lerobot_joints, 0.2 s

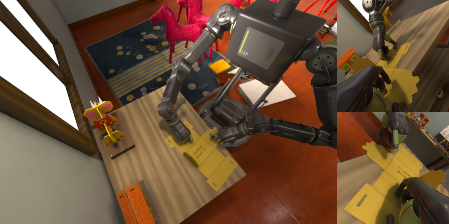R joints 50 13 -45 64 70 -80 -62, 526 -39 -1, 1 -4 -100, -4 100 -4, 27, tips 16 18 106, 16 76 107, 6 44 74, -10 40 66, -22 39 60. L joints 23 48 -50 124 30 -52 24, 403 109 13, 14 -11 -98, -76 62 -18, 28, tips 16 -17 106, 16 -77 108, 6 -43 74, -10 -40 66, -21 -39 59. Torso joints 330. Base. Camera 762 165 806, -31 -40 -86, -72 69 -6
{"right_j1.pos": 49.9, "right_j2.pos": 13.0, "right_j3.pos": -44.9, "right_j4.pos": 64.3, "right_j5.pos": 70.2, "right_j6.pos": -79.7, "right_j7.pos": -61.6, "right_grip.pos": 29, "right_thumb_x.pos": 16.0, "right_thumb_y.pos": 17.6, "right_thumb_z.pos": 106.3, "right_index_x.pos": 16.1, "right_index_y.pos": 76.4, "right_index_z.pos": 107.5, "right_middle_x.pos": 6.0, "right_middle_y.pos": 43.7, "right_middle_z.pos": 74.2, "right_ring_x.pos": -10.0, "right_ring_y.pos": 40.2, "right_ring_z.pos": 66.4, "right_little_x.pos": -21.6, "right_little_y.pos": 38.9, "right_little_z.pos": 60.0, "left_j1.pos": 22.5, "left_j2.pos": 48.3, "left_j3.pos": -50.1, "left_j4.pos": 124.2, "left_j5.pos": 30.0, "left_j6.pos": -52.2, "left_j7.pos": 23.8, "left_grip.pos": 29, "left_thumb_x.pos": 16.1, "left_thumb_y.pos": -17.3, "left_thumb_z.pos": 106.4, "left_index_x.pos": 16.0, "left_index_y.pos": -76.7, "left_index_z.pos": 107.6, "left_middle_x.pos": 6.0, "left_middle_y.pos": -43.1, "left_middle_z.pos": 74.5, "left_ring_x.pos": -9.9, "left_ring_y.pos": -39.8, "left_ring_z.pos": 66.1, "left_little_x.pos": -21.4, "left_little_y.pos": -38.9, "left_little_z.pos": 59.4, "t1.pos": 330.3, "forward.pos": 0.0, "left.pos": 0.0, "turn_left.pos": 0.0}

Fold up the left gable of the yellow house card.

{"right_j1.pos": 49.8, "right_j2.pos": 12.7, "right_j3.pos": -45.4, "right_j4.pos": 63.7, "right_j5.pos": 69.6, "right_j6.pos": -79.4, "right_j7.pos": -61.5, "right_grip.pos": 33, "right_thumb_x.pos": 15.9, "right_thumb_y.pos": 17.5, "right_thumb_z.pos": 106.3, "right_index_x.pos": 14.1, "right_index_y.pos": 84.5, "right_index_z.pos": 110.6, "right_middle_x.pos": 6.0, "right_middle_y.pos": 43.7, "right_middle_z.pos": 74.3, "right_ring_x.pos": -10.0, "right_ring_y.pos": 40.2, "right_ring_z.pos": 66.5, "right_little_x.pos": -21.4, "right_little_y.pos": 38.9, "right_little_z.pos": 60.1, "left_j1.pos": 21.8, "left_j2.pos": 47.8, "left_j3.pos": -50.6, "left_j4.pos": 122.9, "left_j5.pos": 28.8, "left_j6.pos": -51.2, "left_j7.pos": 23.3, "left_grip.pos": 29, "left_thumb_x.pos": 15.7, "left_thumb_y.pos": -16.3, "left_thumb_z.pos": 106.8, "left_index_x.pos": 15.6, "left_index_y.pos": -76.9, "left_index_z.pos": 108.0, "left_middle_x.pos": 6.0, "left_middle_y.pos": -43.0, "left_middle_z.pos": 74.5, "left_ring_x.pos": -9.9, "left_ring_y.pos": -39.7, "left_ring_z.pos": 66.1, "left_little_x.pos": -20.8, "left_little_y.pos": -39.1, "left_little_z.pos": 59.8, "t1.pos": 330.0, "forward.pos": 0.0, "left.pos": -0.1, "turn_left.pos": 0.0}
